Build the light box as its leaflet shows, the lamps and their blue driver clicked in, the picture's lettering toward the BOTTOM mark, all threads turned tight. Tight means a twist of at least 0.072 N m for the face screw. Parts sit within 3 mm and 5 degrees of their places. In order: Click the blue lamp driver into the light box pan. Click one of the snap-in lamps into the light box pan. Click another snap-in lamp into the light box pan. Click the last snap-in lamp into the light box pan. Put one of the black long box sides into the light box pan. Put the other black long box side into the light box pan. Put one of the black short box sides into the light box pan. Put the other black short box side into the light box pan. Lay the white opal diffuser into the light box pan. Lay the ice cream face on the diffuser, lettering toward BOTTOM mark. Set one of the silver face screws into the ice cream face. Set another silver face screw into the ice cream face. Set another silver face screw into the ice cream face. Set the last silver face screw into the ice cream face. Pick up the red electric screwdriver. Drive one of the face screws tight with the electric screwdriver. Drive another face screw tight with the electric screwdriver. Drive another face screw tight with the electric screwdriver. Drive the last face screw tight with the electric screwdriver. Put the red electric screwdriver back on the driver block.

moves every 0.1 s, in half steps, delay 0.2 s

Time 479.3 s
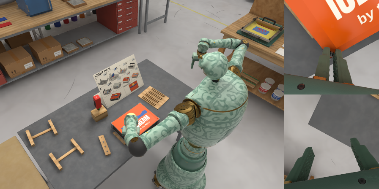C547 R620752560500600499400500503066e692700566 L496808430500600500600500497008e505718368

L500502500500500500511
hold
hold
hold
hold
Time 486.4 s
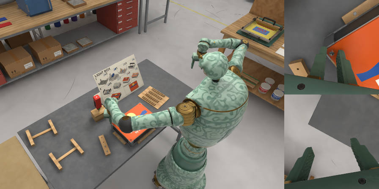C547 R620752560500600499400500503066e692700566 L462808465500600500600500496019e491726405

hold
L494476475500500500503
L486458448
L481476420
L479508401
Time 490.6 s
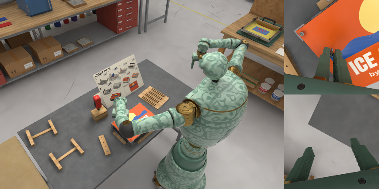C547 R620752560500600499400500503066e692700566 L479801463500600500600500496008e492723397

L565500592
L562500591
L562500591
L564498590
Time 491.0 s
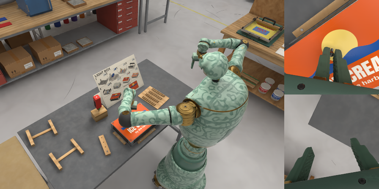C547 R620752560500600499400500503066e692700566 L492801483500600499600500496008e490725414

L565498592
L559500586
L537500553503500501500
L515498518
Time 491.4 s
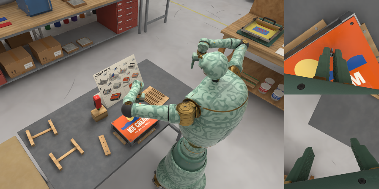C547 R620752560500600499400500503066e692700566 L506802502500600499600500496008e493728434

hold
hold
hold
hold
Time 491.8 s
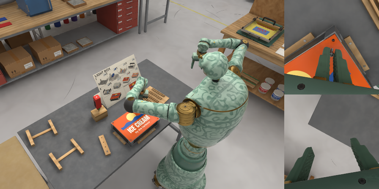C547 R620752560500600499400500503066e692700566 L511801509500600500600500496008e495729441

L500506513
L499514523
L500518519
L501516508
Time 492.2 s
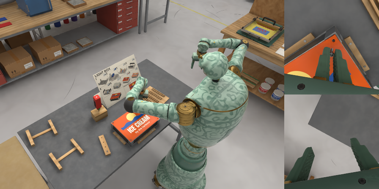C547 R620752560500600499400500503066e692700566 L511802510500600500600500496008e496729442

L500508500
hold
hold
hold
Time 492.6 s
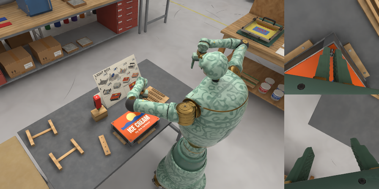C547 R620752560500600499400500503066e692700566 L511805513500600500600500496008e497731445

L499504498
L499510498
L501512497
L502510499
hold
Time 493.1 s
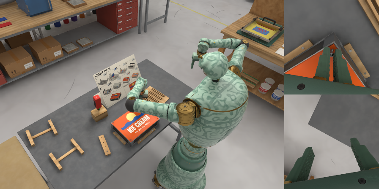C547 R620752560500600499400500503066e692700566 L511806513500600500600500496008e497732444

hold
hold
L500500500
L500502500500500500511
hold
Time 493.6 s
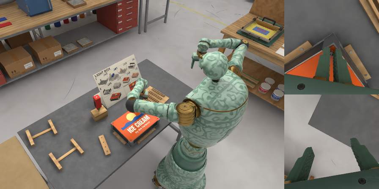C547 R620752560500600499400500503066e692700566 L511808513500600500600500496008e498732445

hold
hold
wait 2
L488472477500500500503
L473446450
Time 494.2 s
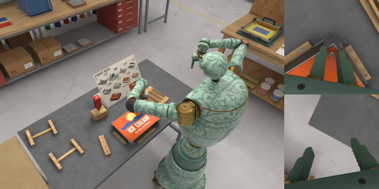C547 R620752560500600499400500503066e692700566 L511808513500600500600500496019e498733445

L457456424
L450484407
L444500398
L444500397
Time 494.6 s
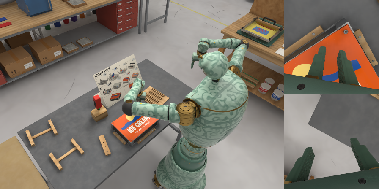C547 R620752560500600499400500503066e692700566 L504801501500600500600500496022e493728435

L444500397
L444500397
L444502397
L444500398
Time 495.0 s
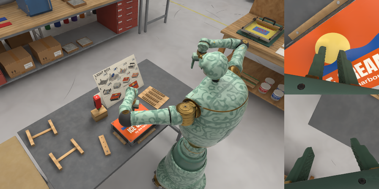C547 R620752560500600499400500503066e692700566 L491801477500600501600500496022e490724408

L444500398
L445500400
L444500398
L444500397497500499500
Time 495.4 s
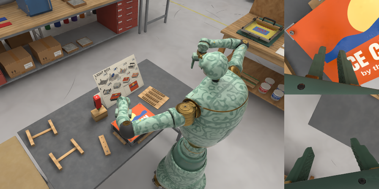C547 R620752560500600499400500503066e692700566 L480801458500600501600500496022e493722394

L446500396
L446500398
L444500398
L446506402
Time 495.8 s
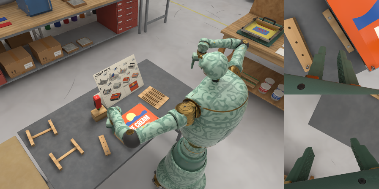C547 R620752560500600499400500503066e692700566 L468801437500600500600500496022e498719379

L456536420
L469562439
L483548468
hold
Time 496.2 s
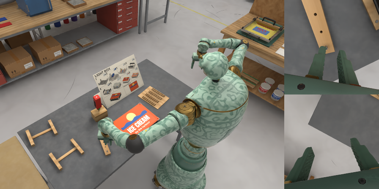C547 R620752560500600499400500503066e692700566 L457808417501600500600499496022e502719372

hold
hold
hold
hold
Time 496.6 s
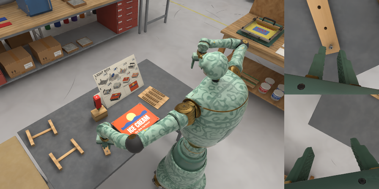C547 R620752560500600499400500503066e692700566 L456810416500600500600500496022e502720373

hold
L501500502
hold
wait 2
L498524494
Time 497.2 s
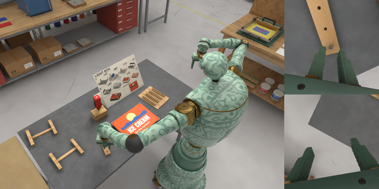C547 R620752560500600499400500503066e692700566 L456811416500600500600500496022e502720373

L497546491
L499544492
L501528496
L499512498
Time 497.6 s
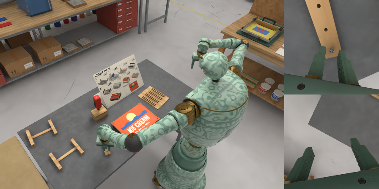C547 R620752560500600499400500503066e692700566 L456817415500600500600500496022e501721375

L500502500
hold
hold
L500500500500500500478
hold
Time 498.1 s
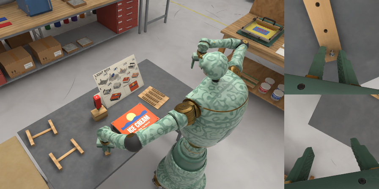C547 R620752560500600499400500503066e692700566 L456819415500600500600500496022e500723376

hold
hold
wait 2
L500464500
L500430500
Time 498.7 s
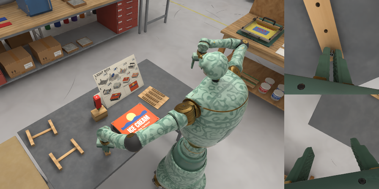C547 R620752560500600499400500503066e692700566 L456819415500600500600500496008e500723376

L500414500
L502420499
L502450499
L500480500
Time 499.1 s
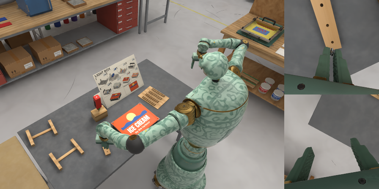C547 R620752560500600499400500503066e692700566 L456806415500600500600500496008e502719371

hold
hold
B500500499
B499503496
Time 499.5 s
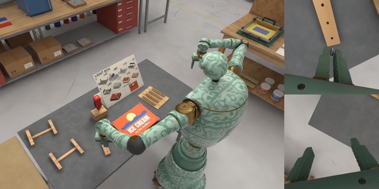C547 R620752560500600499400500503066e692700566 L456801415500600500600500496008e504717370

B498509490
B496516484
B494522477
B493527471
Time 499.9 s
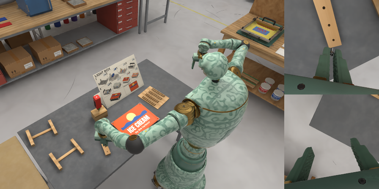C547 R621752558500600499400500505066e693700564 L454801416500600500600500494008e502717370

B492532466
B491537461
B490541456
B490544453
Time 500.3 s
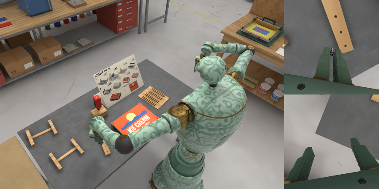C547 R624752547500600499401500514066e696700548 L445801420500600500599500485008e490717370

B489546452
B489547451
B489547451
B489546452
